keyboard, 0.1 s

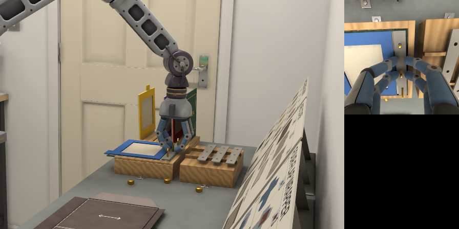R 22 416 1510, 0 100 0, 96 0 -27, 11, tips 18 -14 145, 18 13 145, -18 14 145, -18 -15 146. Camera 1304, 1 21 98, 100 -4 0

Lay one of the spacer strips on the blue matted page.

> z12
